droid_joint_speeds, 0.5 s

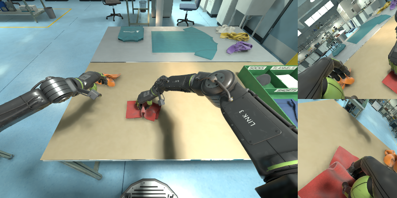R joints 83 1 -135 46 -11 39 94, 547 27 819, 0 0 -100, 3 100 0, 9, tips 17 43 119, 21 66 124, 4 68 124, -13 69 122, -28 71 110. L joints 50 64 -56 122 35 -53 49, 518 224 1018, 33 -8 -94, -91 24 -34, 50, tips 15 -15 125, 21 -79 125, 4 -80 126, -13 -80 121, -27 -82 109. Torso joints 477. Base. Head 0 50. Camera 101 2 1441, 64 0 -77, 0 -100 0

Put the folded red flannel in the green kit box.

[0.00, 0.00, 0.00, 0.00, 0.00, 0.00, 0.00, 0.59, -0.004, -0.058, 0.013, 0.002, 0.029, 0.005, 0.000, 0.016, 0.006, 0.000, 0.011, 0.000, 0.000, 0.010, 0.000, 0.00, 0.00, 0.00, 0.00, 0.00, 0.00, 0.00, 0.48, 0.000, 0.000, 0.000, 0.000, 0.000, 0.000, 0.000, 0.000, 0.000, 0.000, 0.000, 0.000, 0.000, 0.000, 0.000, 0.000, 0.000, 0.000, 0.000, 0.00, 0.00]
